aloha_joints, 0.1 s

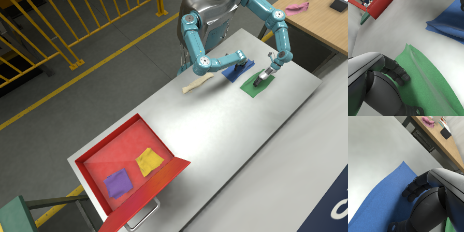R joints 97 31 -101 110 89 -42 -15, 425 -2 15, 0 0 -100, -1 100 0, 54, tips 15 12 124, 21 81 125, 4 81 125. L joints 92 11 -90 51 115 -59 -59, 607 6 15, 0 0 -100, -1 100 0, 55, tips 15 -12 124, 21 -82 125, 4 -81 125. Torso joints 208. Base. Camera 784 -872 1039, -32 21 -92, 63 78 -4
[1.612, 0.191, -1.577, 0.896, 2.011, -1.036, -1.033, 0.57, 0.015, -0.012, 0.124, 0.021, -0.082, 0.125, 0.004, -0.081, 0.125, 1.685, 0.536, -1.768, 1.918, 1.551, -0.732, -0.254, 0.56, 0.015, 0.012, 0.124, 0.021, 0.081, 0.125, 0.004, 0.081, 0.125, 0.208, 0.000, 0.000, 0.000]

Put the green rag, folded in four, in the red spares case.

[1.611, 0.188, -1.578, 0.890, 2.010, -1.038, -1.035, 0.46, 0.015, -0.018, 0.124, 0.021, -0.077, 0.125, 0.004, -0.077, 0.125, 1.683, 0.533, -1.772, 1.913, 1.550, -0.735, -0.254, 0.45, 0.015, 0.018, 0.124, 0.021, 0.076, 0.125, 0.004, 0.076, 0.125, 0.208, 0.000, 0.000, 0.000]
